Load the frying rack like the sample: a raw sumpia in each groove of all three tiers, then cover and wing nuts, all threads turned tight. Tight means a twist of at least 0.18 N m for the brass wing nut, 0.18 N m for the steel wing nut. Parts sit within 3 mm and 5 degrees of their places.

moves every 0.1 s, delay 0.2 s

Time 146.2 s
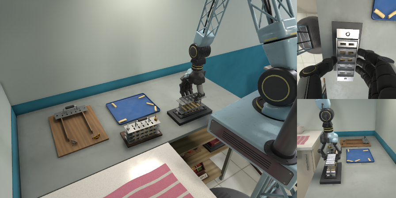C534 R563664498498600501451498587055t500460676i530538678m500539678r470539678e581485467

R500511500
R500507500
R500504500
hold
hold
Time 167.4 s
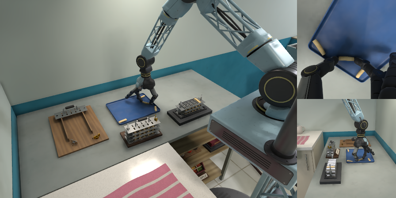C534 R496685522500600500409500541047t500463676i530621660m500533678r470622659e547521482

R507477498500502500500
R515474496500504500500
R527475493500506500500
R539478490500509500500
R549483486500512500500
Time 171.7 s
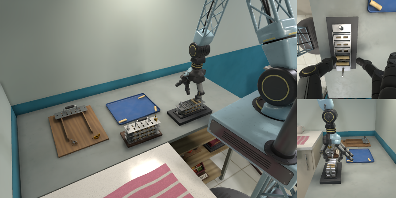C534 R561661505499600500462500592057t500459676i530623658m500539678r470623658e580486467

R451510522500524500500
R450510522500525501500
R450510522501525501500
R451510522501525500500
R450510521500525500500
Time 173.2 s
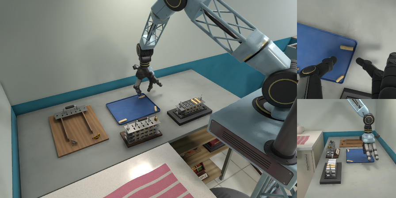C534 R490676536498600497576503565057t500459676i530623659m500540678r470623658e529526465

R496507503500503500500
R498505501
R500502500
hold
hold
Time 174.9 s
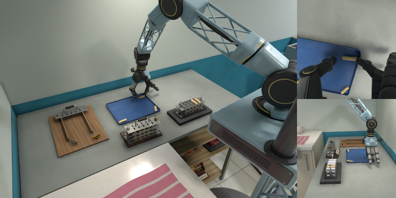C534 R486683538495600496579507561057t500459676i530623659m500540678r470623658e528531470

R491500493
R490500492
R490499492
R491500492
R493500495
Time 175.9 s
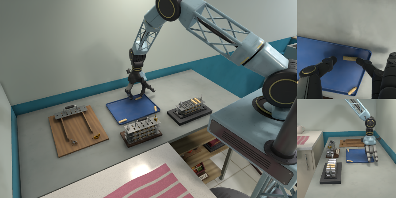C534 R480683533495600497579506561057t500459676i530623659m500540678r470623658e525532465

R504505503502500497500
R503506501501500498500
R502505501501500499500
R500504500
R500502500
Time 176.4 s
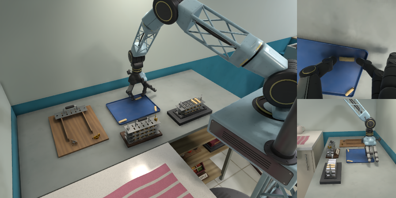C534 R482685534500600499579500561057t500459676i530623659m500540678r470623658e522535463

hold
hold
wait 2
Rt500504500i500502498m500496500
R500500500t500505500m500495500
Rt500505500m500495500
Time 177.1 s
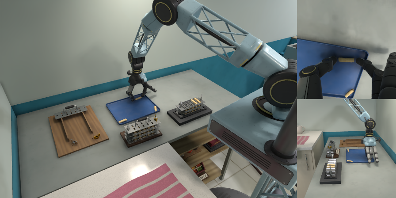C534 R482686535500600500579500561057t500459676i530623659m500539678r470623658e522535463

Rt500505500m500494500
Rt500505500
Rt500502499i500502498m500498499r500500499
R500497500i500501499r500499501
R501491500i500500499
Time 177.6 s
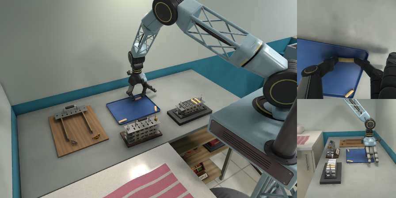C534 R482686534500600500579500561047t500463676i530621660m500534678r470622660e522535463

R503483499500499500500r500501499
R506475497500497500500
R513472494500493500500i500503497m500498500
R523472490500488500500r500498501
R534475485499483500500r500497502
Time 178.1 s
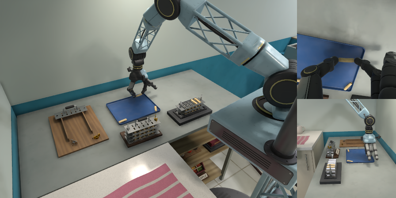C534 R485676533500600500576500565047t500464675i530617664m500534678r470622660e526526461

R541479482499480500500i500505496
R545483480499478499500t500501500r500499501
R547485479499476499500
R547485479499476499500
R547485479499477500500
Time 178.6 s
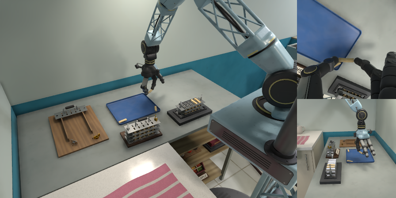C534 R506665524500600500546500589047t500464675i530620662m500534678r470619662e541506460

R546485479499477500500
R546485480499476499500
R546484479499476499500
R546484479499477499500
R547485479499477499500
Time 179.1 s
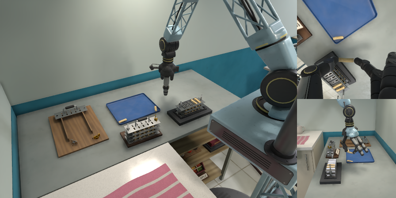C534 R534656511499600501498499600046t500464675i530620661m500534678r470618662e561490459

R546485480499477499500
R543488481499479500500
R538494483499481500500
R531504486499484499500
R523514490499488499500
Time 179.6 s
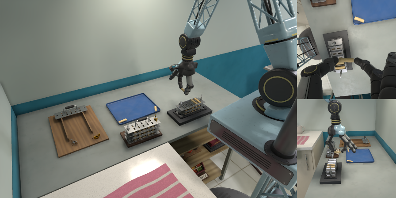C534 R555651502499600501463499593046t500464675i530620661m500533678r470618662e581479456

R516522493499492499500
R510527496500496500500
R505526497500498500500
R502521499
R501515500
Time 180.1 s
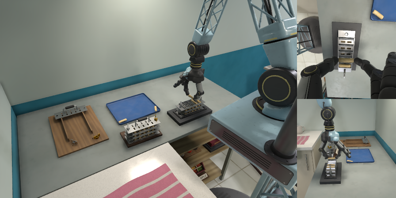C534 R563662498500600500450500586046t500464675i530620661m500533678r470618662e581484465

R500510500
R500506500
R500502500
hold
hold
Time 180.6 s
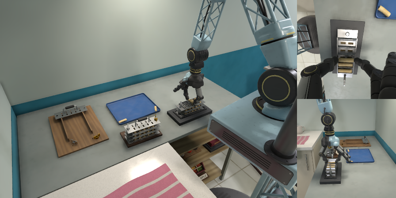C534 R563667498500600500450500586046t500464675i530620661m500533678r470618662e579487469

hold
hold
R500500499
R499499498
hold
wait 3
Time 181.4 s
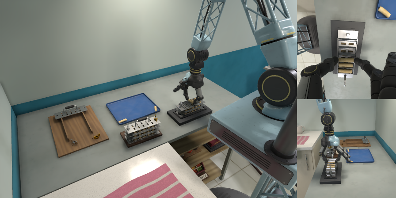C534 R563667498500600500450500586046t500464675i530620661m500533678r470618662e579487468

hold
Rm500499500
R500500499t500501500m500499500
Rt500499500m500501500
hold
Rt500498500m500502500
Rt500498500m500502500
Rt500496500m500504500
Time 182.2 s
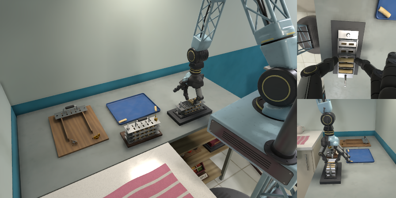C534 R563667498500600500450500586048t500463675i530620661m500535678r470618662e579487468

Ri500502498m500504500r500503498
Ri500503497r500504496
Ri500504497r500504496
R500497500i500505496r500502498
R500491500r500503497
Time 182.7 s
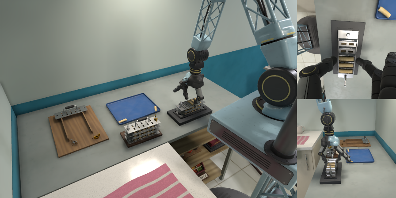C534 R563667498500600500450500586056t500459675i530620661m500539678r470620661e579487468

R500482500r500503497
R498473499500499500500r500503497
R493470499500496500500i500502498r500503497
R487471497500493500500r500503497
R479478496500490499500r500503497
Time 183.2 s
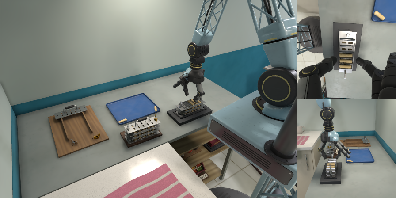C534 R561656497500600500448500585056t500459675i530623659m500539678r470617663e583480459

R472488494500486499500r500504496
R464499492499482500500r500506495
R457507491499479500500r500506495
R453511490500477499500
R450513489500476500500r500505496
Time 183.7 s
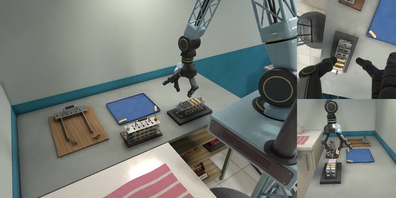C534 R545651494501600500426500567056t500459675i530623659m500539678r470617663e579479454

R450513489500475500500r500505496
R452513490500475500500r500505496
R451513489500475500500r500504496
R450512488500476500500
R451512490500476500500r500503497
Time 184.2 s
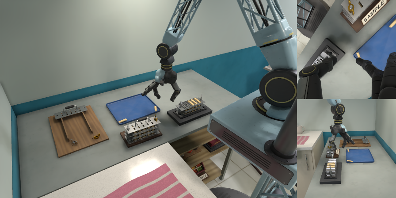C534 R518658488502600501404502526056t500459675i530623659m500539678r470622659e563488457

R451513489500475500500r500503497
R451513489500475500500
R451512489500476500500
R452512490500476500500r500503497
R454512490500477500500
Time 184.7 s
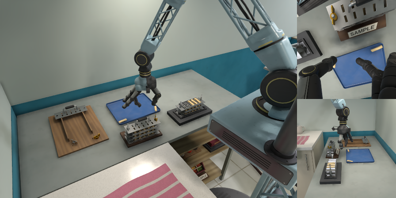C534 R492665482503600501402503481056t500459675i530623659m500539678r470620661e549499459

R457512490499479500500
R462512491499482501500r500503497
R469513494500485501500
R476513495500488501500r500503497
R483514496500491500500r500506494
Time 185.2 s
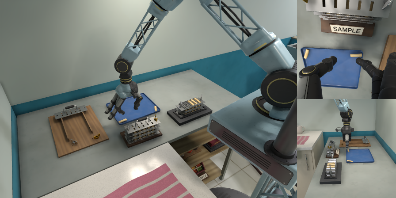C534 R470671477503600502416504446056t500459675i530623659m500539678r470618662e538512462

R490515498500494500500
R494513499
R498510499
R500505499
R501502500
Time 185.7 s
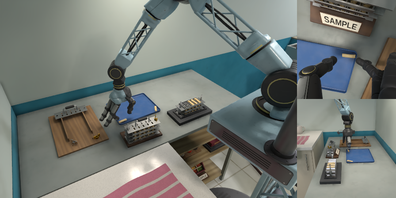C534 R464678476503600502421504438056t500459675i530623659m500539678r470619662e533519464

hold
hold
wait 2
R500501500501501499500
R500503501501502499500
R501506501502503499500
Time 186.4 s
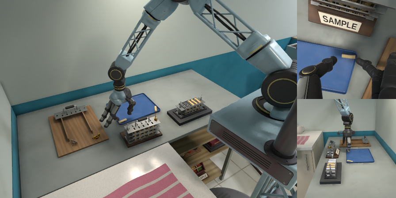C534 R464679476503600502421504439056t500459675i530623659m500539678r470619662e532519463

R502508502502503498500
R501507500
R500504500
R500501501
R501501501
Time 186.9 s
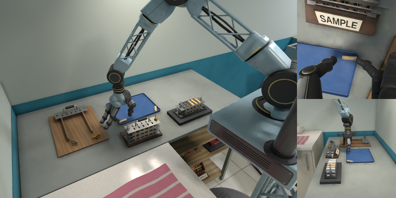C534 R465682476506600504419507442056t500459675i530623659m500539678r470619662e529521461

R504501503
R507501505m500501500
R511501508
R511500508
R512500508
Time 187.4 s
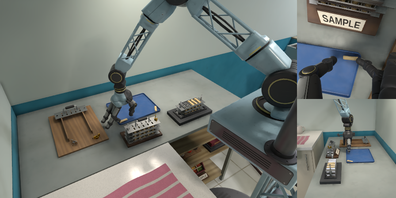C534 R468683479505600504419507442057t500459675i530623659m500540678r470619662e531521463

R511500508
R508500506
R505500503
R501500500499500501500m500499500
R498500498498500502500
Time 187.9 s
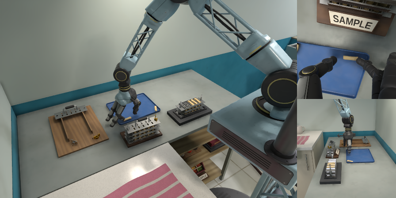C534 R472683482505600504419507442057t500459675i530623659m500540678r470619662e533519465

R496501497498500503500
R495502497498501504500
R495504497498500503500
R497506498498500502500
R499506499
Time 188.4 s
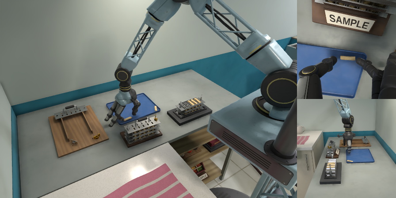C534 R470683480500600501418501442057t500459675i530623659m500539678r470619662e535520468

R500504500
hold
hold
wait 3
Rt500503500i500502498m500497500
R500500500t500504500m500495500
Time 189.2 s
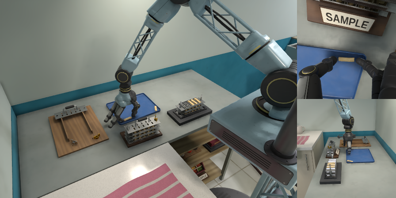C534 R469685480500600500418500442057t500459675i530623659m500539678r470619662e534521469

R500501500t500504500
Rt500504500m500495500
Rt500504500
Rt500504500m500496500
Rt500501500i500502498m500498500r500505496
Rt500499500i500501499r500504497
R501497500i500500499r500503498
